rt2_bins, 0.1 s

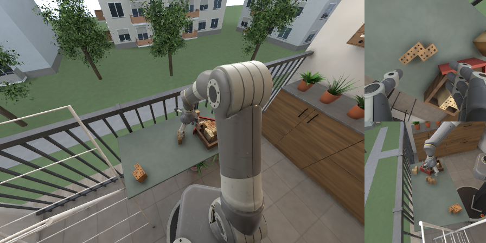R 530 212 126, 1 0 -100, 90 -44 0, 111, tips 0 -68 176, 30 66 178, 0 66 178, -30 66 178. Base. Camera 16 169 805, 64 10 -76, 16 -99 0

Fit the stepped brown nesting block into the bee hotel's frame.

0 126 135 126 128 128 156 69 128 128 128 128 128 128 128 128 128 128 128 128 128 128 128
